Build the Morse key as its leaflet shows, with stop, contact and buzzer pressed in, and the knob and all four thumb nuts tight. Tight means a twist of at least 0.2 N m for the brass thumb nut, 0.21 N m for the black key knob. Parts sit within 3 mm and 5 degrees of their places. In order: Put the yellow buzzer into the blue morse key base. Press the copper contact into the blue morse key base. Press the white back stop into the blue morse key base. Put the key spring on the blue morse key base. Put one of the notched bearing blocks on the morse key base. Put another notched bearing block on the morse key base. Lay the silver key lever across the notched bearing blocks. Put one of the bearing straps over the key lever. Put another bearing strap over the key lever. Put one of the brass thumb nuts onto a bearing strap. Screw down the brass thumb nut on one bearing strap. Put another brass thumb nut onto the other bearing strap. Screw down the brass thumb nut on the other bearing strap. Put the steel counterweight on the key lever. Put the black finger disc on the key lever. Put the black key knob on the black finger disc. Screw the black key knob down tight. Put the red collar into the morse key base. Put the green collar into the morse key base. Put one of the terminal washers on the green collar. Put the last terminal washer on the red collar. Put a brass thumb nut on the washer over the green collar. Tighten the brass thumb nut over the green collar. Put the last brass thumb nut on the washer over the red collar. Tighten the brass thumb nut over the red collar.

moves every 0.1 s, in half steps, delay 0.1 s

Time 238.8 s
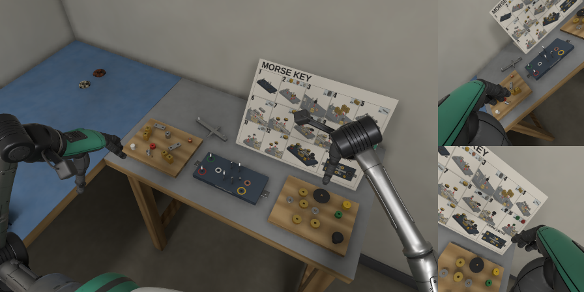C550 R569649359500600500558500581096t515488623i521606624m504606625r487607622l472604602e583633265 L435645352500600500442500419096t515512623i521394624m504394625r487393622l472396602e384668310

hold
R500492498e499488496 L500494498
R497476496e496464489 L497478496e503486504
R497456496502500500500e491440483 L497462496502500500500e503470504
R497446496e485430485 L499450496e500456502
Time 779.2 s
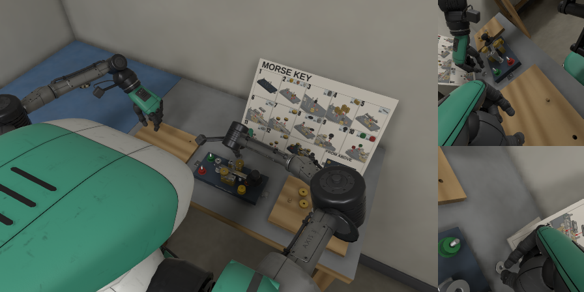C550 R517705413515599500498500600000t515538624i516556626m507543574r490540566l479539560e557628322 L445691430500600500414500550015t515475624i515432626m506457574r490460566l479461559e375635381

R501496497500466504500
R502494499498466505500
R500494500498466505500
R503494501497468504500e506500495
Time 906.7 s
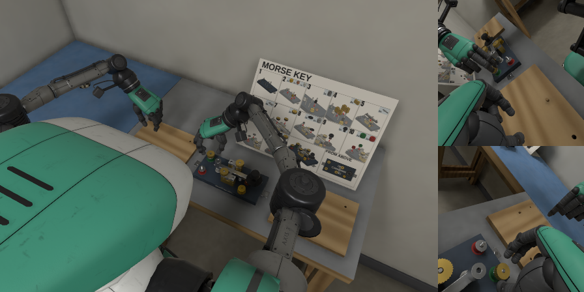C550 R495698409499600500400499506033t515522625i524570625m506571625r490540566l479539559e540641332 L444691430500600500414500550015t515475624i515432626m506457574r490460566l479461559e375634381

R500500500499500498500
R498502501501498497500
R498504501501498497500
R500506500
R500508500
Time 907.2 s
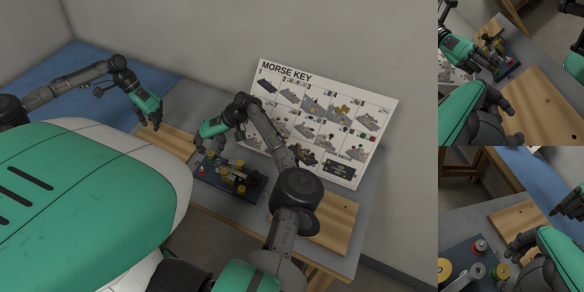C550 R495699410500600500400500506033t515522625i524570625m506571625r490540566l479539559e539641332 L444691430500600500414500550015t515475624i515432626m506457574r490460566l479461559e375634381

R499510498
R501510497
R502510499
R500510500
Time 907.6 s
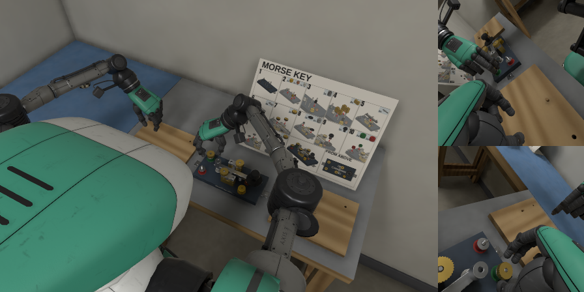C550 R495701410500600500400500506033t515522625i524570625m506571625r490540566l479539559e539643332 L444691430500600500414500550015t515475624i515432626m506457574r490460566l479461559e375634381

R498508501
R500504500
R500502500
R502502499
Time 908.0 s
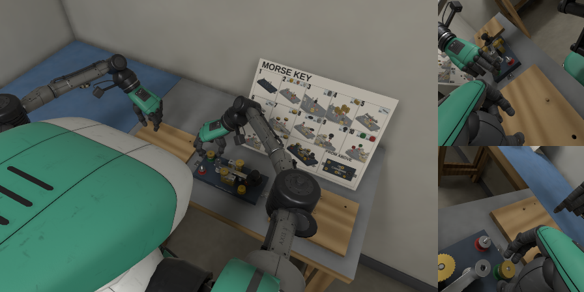C550 R495703410500600500400500506033t515522625i524570625m506571625r490540566l479539559e538643332 L444691430500600500414500550015t515475624i515432626m506457574r490460566l479461559e375634381

hold
hold
Rt500502500i500499500m500499500
Rt500506500i500495500m500495500
Rm500495500
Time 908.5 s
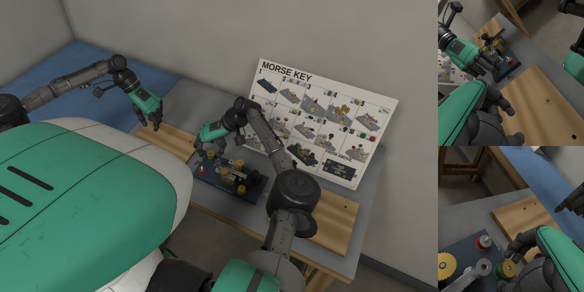C550 R495703410500600500400500506031t515523625i524570625m506570625r490540566l479539559e538643332 L444691430500600500414500550015t515475624i515432626m506457574r490460566l479461559e375634381

Rt500505500i500495500m500495500
Rt500505500i500495500m500495500
Rt500504500i500495500m500499500
Rt500503499i500498499m500498499
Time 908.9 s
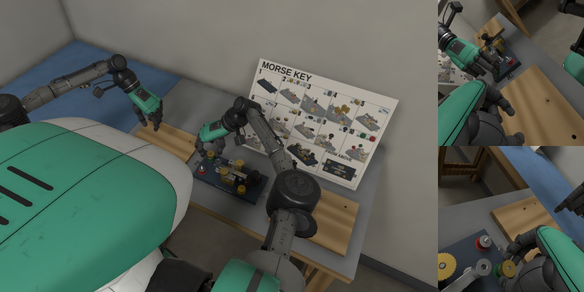C550 R495703410500600500400500506020t515529625i524564626m506565626r490540566l479539559e538643332 L444691430500600500414500550015t515475624i515432626m506457574r490460566l479461559e375634381

Rt502519494i499491497m500491496r500500498l500500499
Rt503530488i498486495m500485493r500500497l501500497
Rt503528488
Rt503529488i497484495m499484494r500500497l501501497
Rt503532485i496482493m499483492r500500497
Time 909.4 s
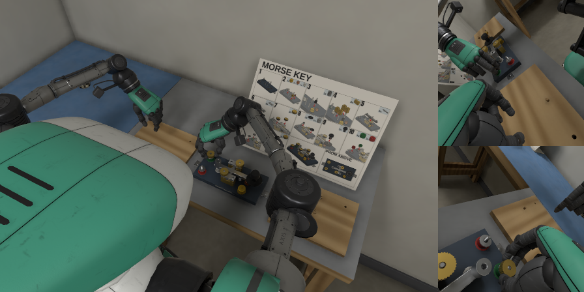C550 R495703410500600500400500506017t516532624i525564625m507564625r490540563l479539557e538643332 L444691430500600500414500550015t515475624i515432626m506457574r490460566l479461559e375634381

Rt503535483i496480492m499481491l500500498
Rr500500497l500500498
Rl500500498
Rr499501497l500501498
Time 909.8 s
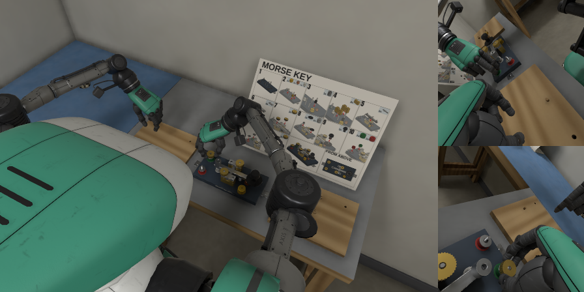C550 R495703410500600500400500506016t516532624i523563625m506563625r491540559l479540553e538643332 L444691430500600500414500550015t515475624i515432626m506457574r490460566l479461559e375634381

R500498500500504500500
R500500500500508500500
R499500498500508500500r500501498l500501499
R497498499500508500500
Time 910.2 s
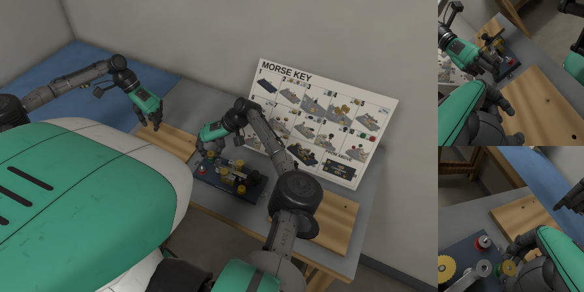C550 R495703410500600500400500510016t515532624i524563625m506563625r490541557l479541552e540644331 L444691430500600500414500550015t515475624i515432626m506457574r490460566l479461559e375634381

R498498501500510500500
R500498500500510500500t505538481m499481491r500501499
R500498500500510500500i497480492m499480490
R498498501500510500500
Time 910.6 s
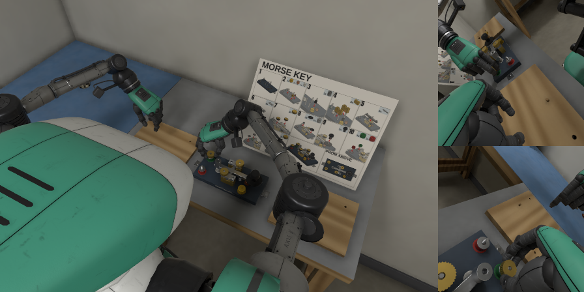C550 R495703409500600500401500517016t514532624i524562625m506563625r490542556l478541551e542644330 L444691430500600500414500550015t515475624i515432626m506457574r490460566l479461559e375634381

R498498501500508500500
R498498501500508500500t507539480e512492496
R498498501500510500500
R498498501500510500500
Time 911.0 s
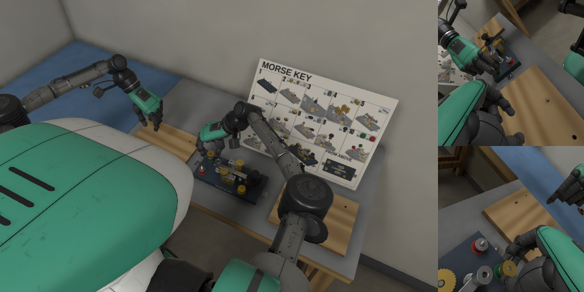C550 R495703409500600500403500524016t513531624i524562625m507563625r490543556l478541551e545643329 L444691430499600500414500550015t515475624i515432626m506457574r490460566l479461559e375635381

R498498501500510500500
R498498501502510499500
R500498500502510499500t510539480
R501498502500510500500
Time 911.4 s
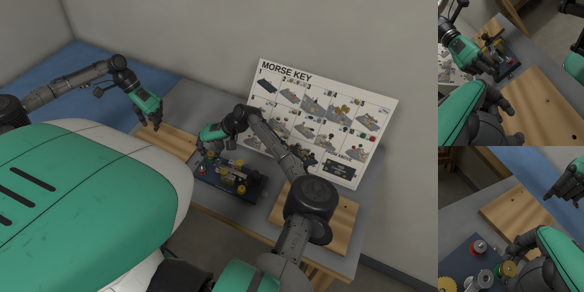C550 R495703409501600500405500530016t512531624i524561625m507563625r490543556l478541551e547642328 L444691430500600500414500550015t515475624i515432626m506457574r490460566l479461559e374635381

R501498502500510500500
R499498503500510500500
R499498503500508500500
Rt512539480
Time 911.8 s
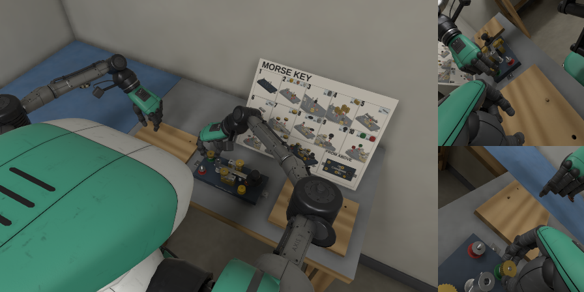C550 R495703409500600500407501536015t511531624i524561625m507563625r490543556l478541551e548642327 L444691430500600500414500550015t515475624i515432626m506457574r490460566l479461559e374635381

R501498502500504500500
R501498502500504500500
R501498502500504500500t513539479
R501498502500506500500
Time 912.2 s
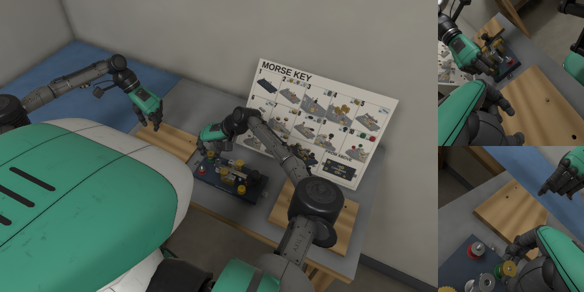C550 R495703409500600499407500538015t511532624i524561625m507564625r490543556l478541551e549642327 L444691430500600500414500550015t515475624i515432626m506457574r490460566l479461559e374635381

hold
R501498502502504499500t514539479
R501498502502504499500
R501498502500506500500
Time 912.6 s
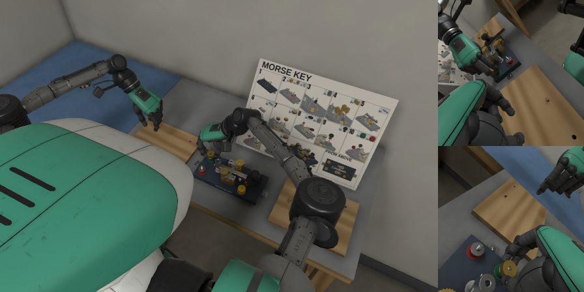C550 R495703409500600500408500540015t512532624i525561625m507564625r490543556l478541551e549642326 L444691430500600500414500550015t515475624i515432626m506457574r490460566l479461559e374635381

hold
R501498502500504500500t515540479m498479489
R501498502500504500500
R500498500500506500500
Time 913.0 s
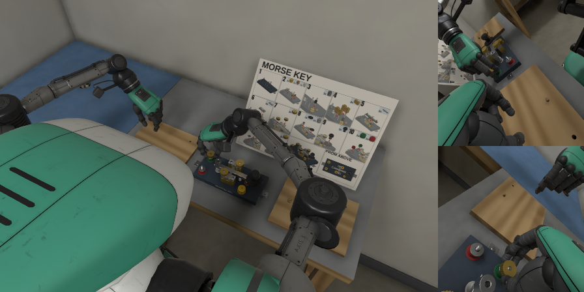C550 R495703409500600500409500542015t513532624i525561625m506563625r490543556l478541551e550642326 L444691430500600500414500550015t515475624i515432626m506457574r490460566l479461559e374635381

R500500500500500500500
hold
hold
Rt515540479i496480492m499480491
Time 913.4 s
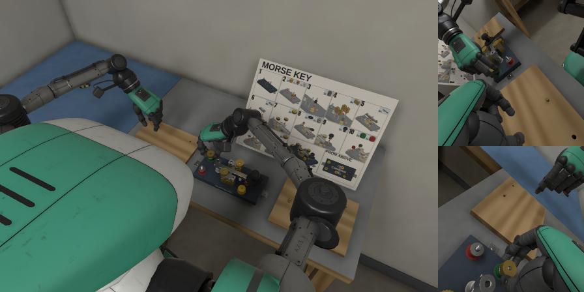C550 R495703409500600500409500541015t513532624i525561625m506563625r490543556l478541551e550642326 L444691430500600500414500550015t515475624i515432626m506457574r490460566l479461559e374635381

hold
hold
R496500497500506500500i493478490m503487494
R496500497500510500500
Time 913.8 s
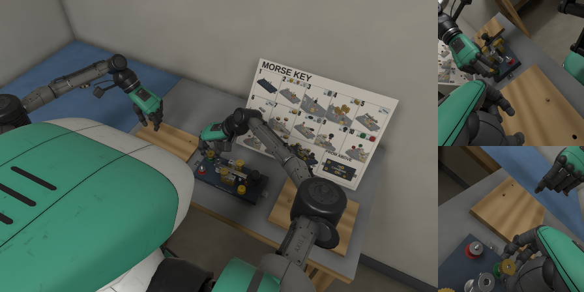C550 R496703410500600500410500543013t515533624i526563626m502559624r490543556l478541551e550642326 L445691430499600500414500550015t515475624i515432626m506457574r490460566l479461559e375635381

R496500497500510500500
R495500496500508500500
hold
Rt510539479
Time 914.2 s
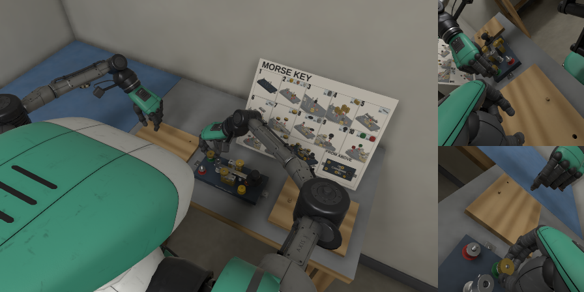C550 R496703410500600501412500547015t517532624i520566626m505558624r490543556l478541551e551642325 L445691430499600500414500550015t515475624i515432626m506457574r490460566l479461559e375635381

hold
hold
R499498498500500500500t509538480
hold
hold
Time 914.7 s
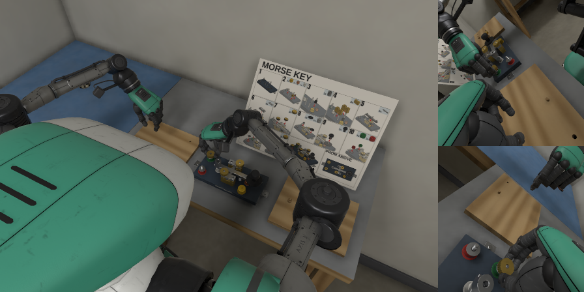C550 R496703410500600501412500547014t517532624i520566626m505558624r490543556l478541551e551642325 L444691430500600500414500550015t515475624i515432626m506457574r490460566l479461559e374635381

hold
R499498498500500500500
Rt507538480m501489494
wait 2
Rt505528488i501480493m500492496
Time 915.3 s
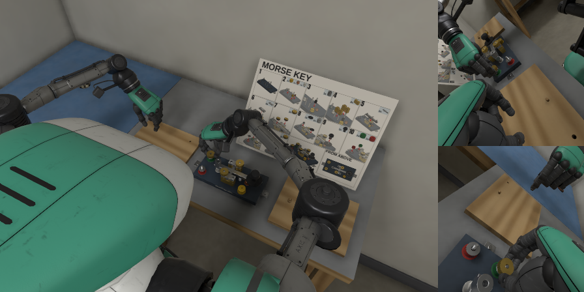C550 R496703411500600501411500546015t517532624i520566626m506558624r490543556l478541551e551642326 L444691430500600500414500550015t515475624i515432626m506457574r490460566l479461559e374635381

Rt501509498i501494499m500497499
Rt500499500i499501500m499500500
Rt500499500i499501500m499501500
Rt500499500i499502500m500502500
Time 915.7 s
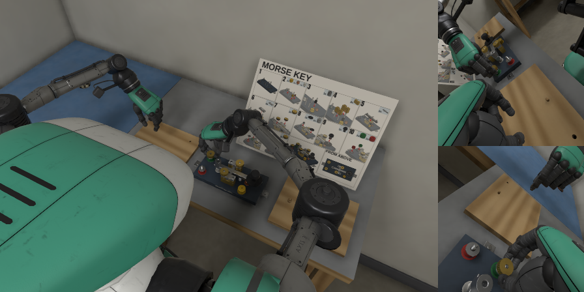C550 R496703411500600501412500547018t517530624i520567626m505560625r490543556l478541551e551642326 L444691430500600500414500550015t515475624i515432626m506457574r490460566l479461559e374635381

Rt501499500i499502500m500502500
Rt500493500i499506500m500507500r500499502l500499502
Rt499492499i501506499m501510500r500499504
Rt499495500i503502499m501509500l500498505
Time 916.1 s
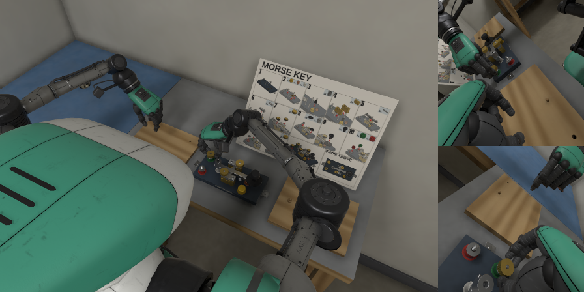C550 R496703410500600501412500547031t516524624i520573626m505567625r490542558l478541553e551642325 L444691430500600500414500550015t515475624i515432626m506457574r490460566l479461559e375635381

Rt499499500i503498499m501504500r500499506l500499503
Ri502497500
Ri501498500m500499500r500499505l501500502
Rr500500502
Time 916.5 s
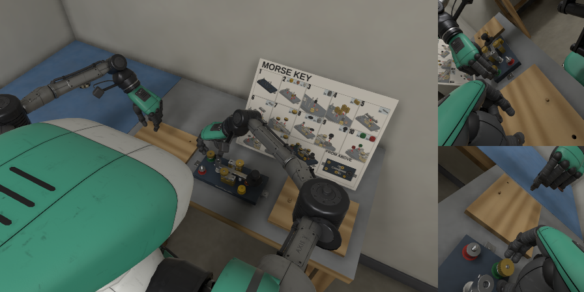C550 R496703410500600501412500547033t516523624i523571625m506571625r490540564l478539556e551642325 L444691430500600500414500550015t515475624i515432626m506457574r490460566l479461559e374635381

Rr500500502
Rl500500502
R498496496500502500500
R495492496497502499500
R498482496
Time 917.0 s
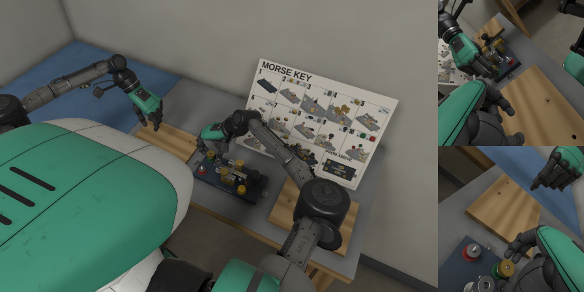C550 R495702410500600500412500548032t516523624i523571625m506571625r490540566l479539559e551641325 L444691430500600500414500550015t515475624i515432626m506457574r490460566l479461559e374635381

R499472498
R501460497
R503450496500502500500
R508442494500504500500
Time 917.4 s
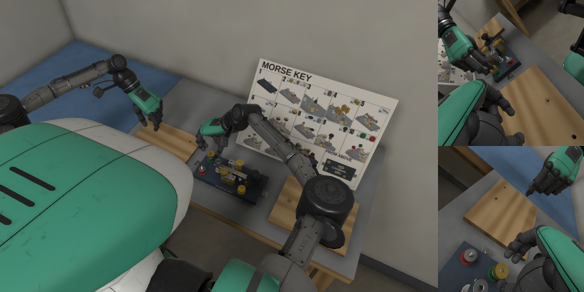C550 R495694409501600500412501548032t516523624i523571625m506571625r490540566l479539559e553638325 L444691430500600500414500550015t515475624i515432626m506457574r490460566l479461559e374635381

R519442488500506500500
R541460474500516500500e544470464
R561478462500524500500
R573490454500528500500
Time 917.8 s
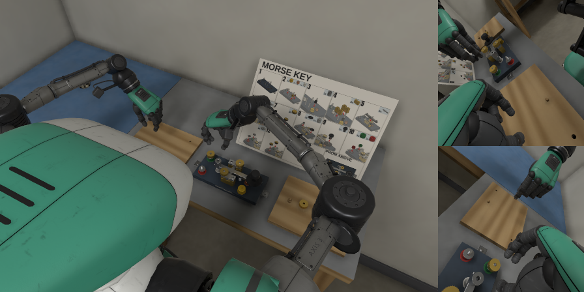C550 R504685404501600500418501558032t515523624i523571625m506571625r490540566l479539559e562632318 L444692430500600500414500550015t515475624i515432626m506457574r490460566l479461559e374635381

R573496454499528503500
R573500454498528501500e548486431
R575502453498528501500
R575498453500528500500
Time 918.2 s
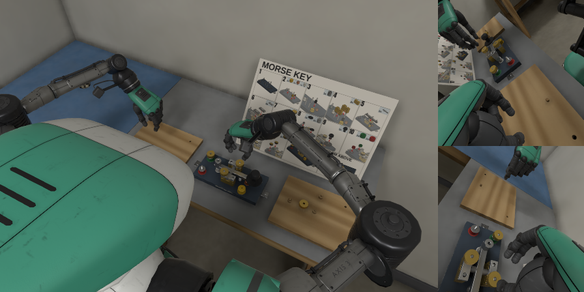C550 R520685394500600500433500574032t515523624i523571625m506571625r490540566l479539559e573629302 L444691430500600500414500550015t515475624i515432626m506457574r490460566l479461559e375634381

R574500451499528498500
R573498454499528498500e527488430
R573500454498528501500
R573500454498528501500
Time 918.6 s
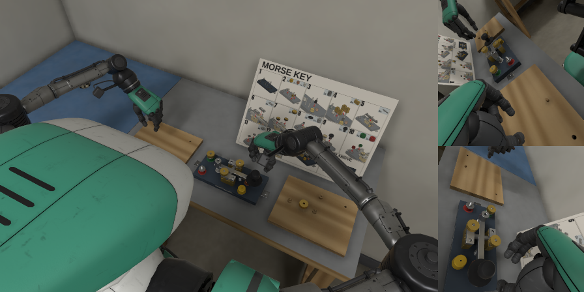C550 R536685384500600500450500587032t515523624i523571625m506571625r490540566l479539559e579628286 L444691430500600500414500550015t515475624i515432626m506457574r490460566l479461559e375635381

R573500454500528500500
R570506453499528498500
R567514456499528498500
R559524463500524500500
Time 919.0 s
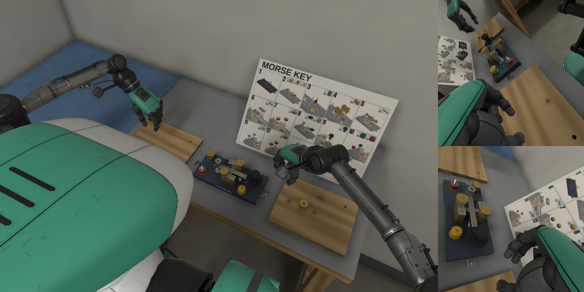C550 R552686374500600500470500595032t515523624i523571625m506571625r490540566l479539559e582629271 L444691430500600500414500550015t515475624i515432626m506457574r490460566l479461559e375635381

R550530465498520501500
R538532469
R530528476
R524524481
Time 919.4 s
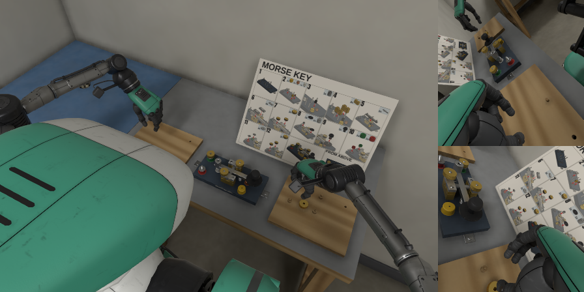C550 R561693368500600500478500598032t515523624i523571625m506571625r490540566l479539559e582631263 L444691430500600500414500550015t515475624i515432626m506457574r490460566l479461559e375635381

R520520485
R513512491
R508506494
hold
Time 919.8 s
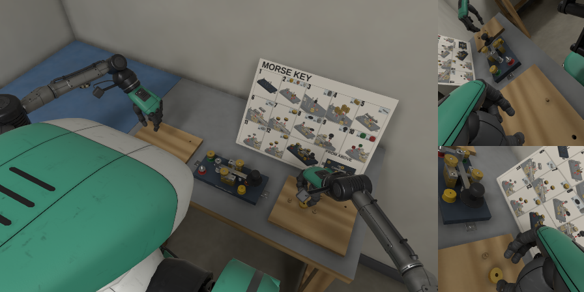C550 R564696365500600500478500598032t515523624i523571625m506571625r490540566l479539559e581631261 L444691430500600500414500550015t515475624i515432626m506457574r490460566l479461559e375635381

R500500500500502500500
hold
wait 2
Rt500496501i500506502m500495498
Rt499485502i497518502m499481485
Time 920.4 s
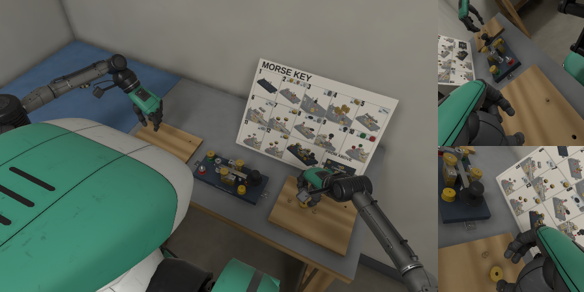C550 R564696365500600500479500598032t515523624i523571625m506570625r490540566l479539559e581631261 L444691430500600500414500550015t515475624i515432626m506457574r490460566l479461559e375635381

Rt499473501i494527500m499475468
Rt500471498i493527497m500480461
Rt501480496i495517496m501494471
Rm501498486
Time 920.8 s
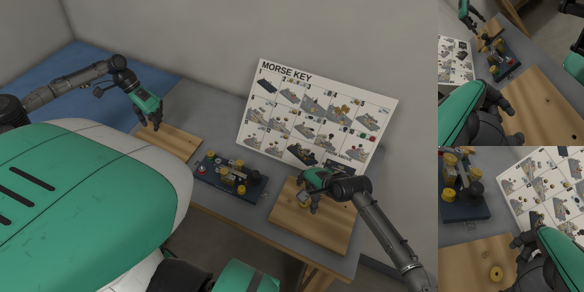C550 R564696365500600500479500598064t515494625i517602625m505543586r490540566l479539559e581631261 L444691430500600500414500550015t515475624i515432626m506457574r490460566l479461559e375635381

Rm500499494
Rm500500495
hold
hold
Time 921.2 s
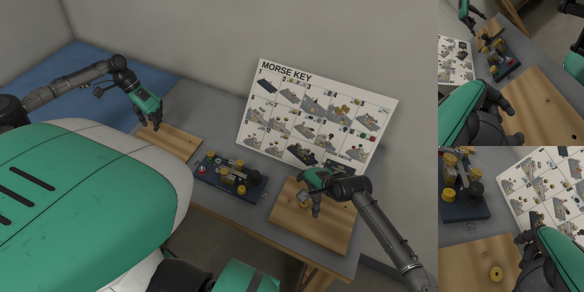C550 R564696365500600500479500598072t516488623i515606624m506543575r490540566l479539559e581631261 L444691430500600500414500550015t515475624i515432626m506457574r490460566l479461559e375635381

hold
Rt499511502i499489502
Rt499516502i499484502
Rt500516501i500484501
Rt500512500i500488500
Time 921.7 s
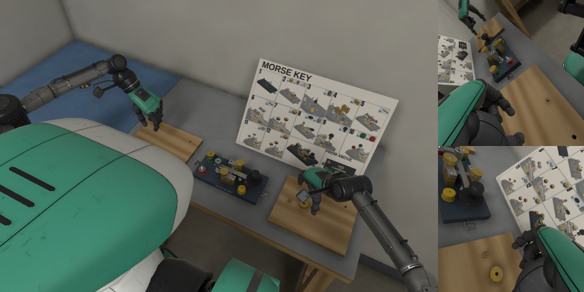C550 R564696365500600500479500598050t515502625i515590625m506544574r490540566l479539559e581631261 L444691430500600500414500550015t515475624i515432626m506457574r490460566l479461559e375635381

Rt500511500i500489500
Rt500514500i500488500
Rt500513500i500488500
Rt500509500i500495500
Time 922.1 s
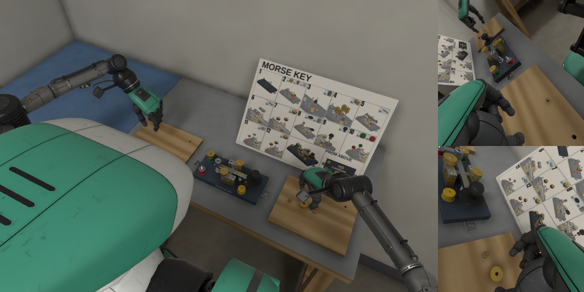C550 R564696365500600500479500598027t515518625i515576625m506544574r490540566l479539559e581631261 L444691430500600500414500550015t515475624i515432626m506457574r490460566l479461559e375635381

Rt500502500i500496500
Rt500502500
Rt501504499i501493499m500500499r500500499
Rt500501500i500498500m500499500r499500500
Rm500500501r499500500
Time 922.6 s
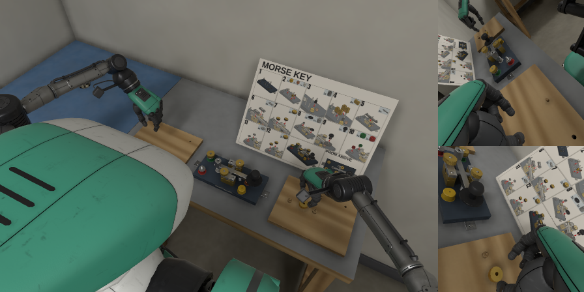C550 R564696365500600500479500598018t515523624i516570625m506544574r490540566l479539559e581631261 L444691430500600500414500550015t515475624i515432626m506457574r490460566l479461559e375635381

Rm500500501r500500501
Rr501500500e500492500
R500504500
R500508500
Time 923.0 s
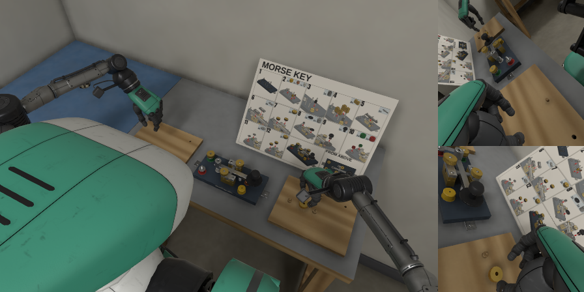C550 R564696366500600500479500598020t515522625i515571626m506543574r490540566l479539559e581630261 L444691430500600500414500550015t515475624i515432626m506457574r490460566l479461559e375634381

R499512498
R501514497
R501518497
R501518497
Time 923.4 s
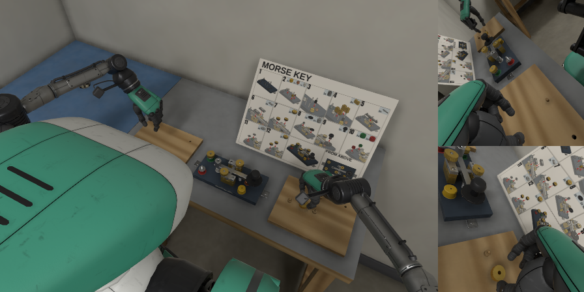C550 R564700365500600499479501598020t515522625i515571626m506543574r490540566l479539559e581631261 L444691430500600500414500550015t515475624i515432626m506457574r490460566l479461559e375634381

R500516500
R500514500
R500510500
R500506500
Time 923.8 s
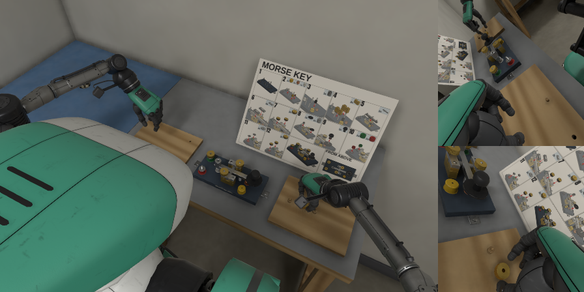C550 R564703365500600499479501598020t515522625i515571626m506543574r490540566l479539559e581632262 L444691430500600500414500550015t515475624i515432626m506457574r490460566l479461559e375634381

hold
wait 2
R500500500
R501502502
R501504502
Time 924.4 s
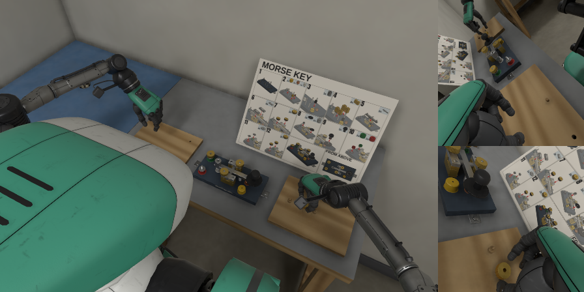C550 R564703365500600500479500598020t515522625i515571626m506543574r490540566l479539559e581632262 L444691430500600500414500550015t515475624i515432626m506457574r490460566l479461559e375634381

R500508504
R500510504
R501510502
R500508500
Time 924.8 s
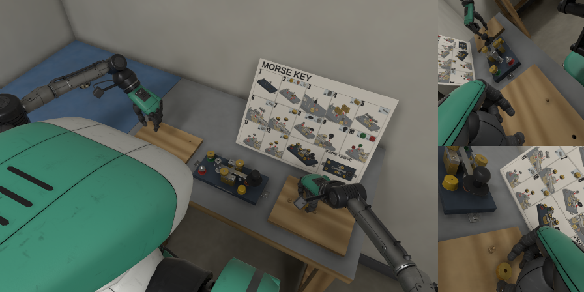C550 R564705366500600500479500598020t515522625i515571626m506543574r490540566l479539559e581633263 L444691430500600500414500550015t515475624i515432626m506457574r490460566l479461559e375634381

R500506500
R500504500
R500504500
hold
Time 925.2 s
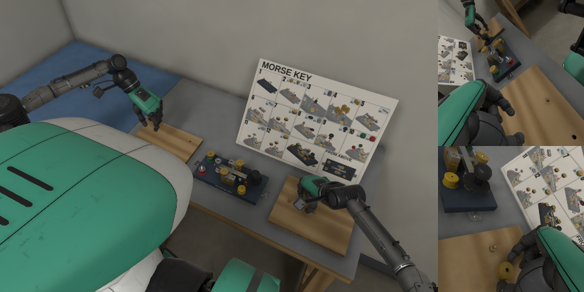C550 R564707366500600499479500598020t515522625i515571626m506543574r490540566l479539559e581633263 L444691430500600500414500550015t515475624i515432626m506457574r490460566l479461559e375634381

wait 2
Rt500505500i500495500
Rt500511500i500490500
Rt500504499i500496499m500500499
Rt501509498i501491498m500500498r500500498l500500499
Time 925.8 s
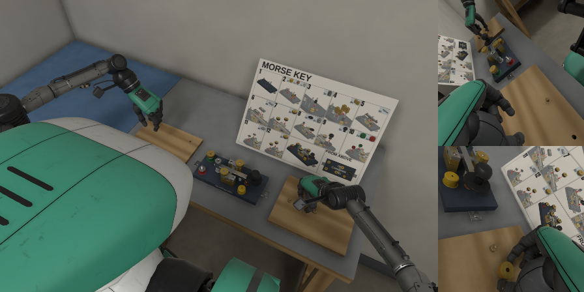C550 R564707366500600500479500598012t515528625i515566626m506543574r490540566l479539559e581633264 L444691430500600500414500550015t515475624i515432626m506457574r490460566l479461559e375634381

Rt501513496i502487496m500500497r500500497l501500497
Rt501514496i502486496m500500497
Rt501514496m500500497r500500497l501501497
Rm500500497r500500497
